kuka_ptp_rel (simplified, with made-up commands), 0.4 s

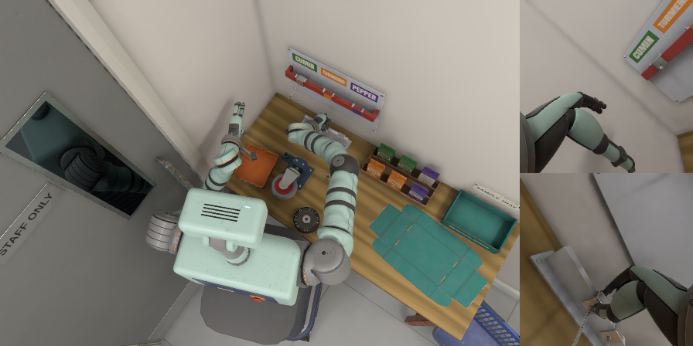R joints 81 18 -103 58 65 -83 120, 615 -122 896, 10 -32 -94, 93 -31 20, 6, tips 13 26 104, 13 53 105, 5 37 60. L joints 23 9 -21 131 2 -96 59, 491 149 1123, 64 9 -76, -76 -11 -65, 81, tips 13 10 103, 18 -89 104, 3 -90 105. Torso joints 336. Base. Camera -110 -254 2406, 30 21 -93, 23 -96 -15

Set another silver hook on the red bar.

R: PTP_REL {A1 4.64, A2 5.17, A3 2.17, A4 9.36, A5 4.59, A6 -6.37, A7 1.88}
R: GRIP(0.0)
R: SET_middle({middle_x 0.0, middle_y 0.0, middle_z -1.5})
L: PTP_REL {A1 0.00, A2 0.01, A3 -0.01, A4 -0.06, A5 -0.02, A6 0.05, A7 0.02}
